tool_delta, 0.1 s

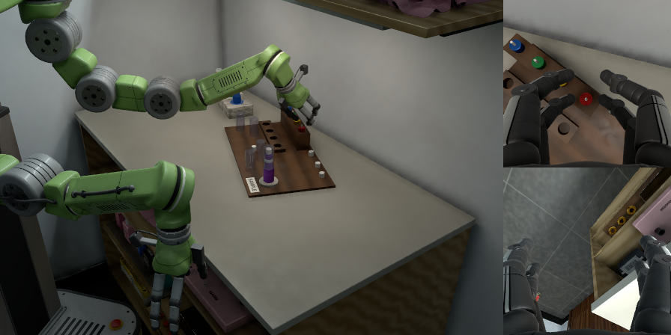R -143 716 724, 0 100 0, 28 0 96, 126, tips 18 -74 147, 18 74 147, -18 74 147, -18 -74 147. L 153 645 1399, 41 80 44, 74 0 -68, 31, tips 18 23 147, 18 -24 147, -18 -23 146, -18 23 147. Base. Camera 1556, 0 51 86, 100 1 0

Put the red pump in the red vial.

R500500500500500500500 L495499507500500500501t500500500i500500500m500499501r500500499 B500500500
